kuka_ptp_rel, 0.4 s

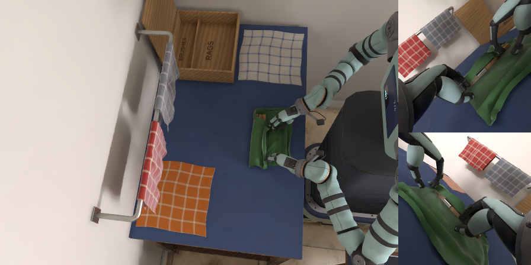R joints 13 23 -46 121 2 -62 64, 409 -21 24, 35 26 -90, 86 28 42, 13, tips 13 27 105, 18 52 105, 3 52 105. L joints 19 47 -53 127 -2 -64 91, 410 111 24, 38 -23 -90, -89 19 -42, 13, tips 13 -27 104, 17 -53 105, 4 -52 105. Torso joints 237. Base. Camera 519 560 1364, 13 -37 -92, -99 -12 -9

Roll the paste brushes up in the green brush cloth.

R: PTP_REL {A1 -0.55, A2 0.14, A3 -0.15, A4 0.58, A5 -0.35, A6 -0.10, A7 0.04}
R: GRIP(12.9)
L: PTP_REL {A1 -0.49, A2 0.23, A3 -0.15, A4 0.61, A5 -0.43, A6 -0.27, A7 0.24}
L: GRIP(13.5)
